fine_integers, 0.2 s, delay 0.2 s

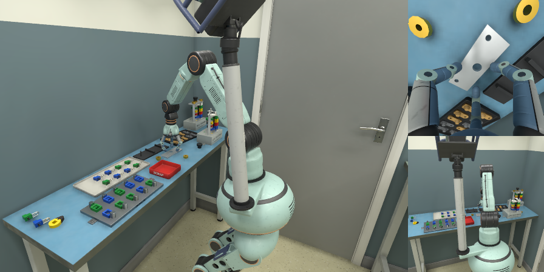R 437 -149 28, 0 0 -100, 100 3 0, 60, tips 0 -38 147, 33 19 147, -32 19 147. Base. Camera -291 897 597, 41 -84 -36, -89 -45 3
43659,-14876,2807,21915,22475,60,5959,0,-3800,14674,3286,1889,14674,-3239,1888,14687,0,0,0

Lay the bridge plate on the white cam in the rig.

43111,-16653,2824,19455,24636,65,6042,0,-3851,14712,3329,1899,14681,-3211,1853,14629,2,-16,0
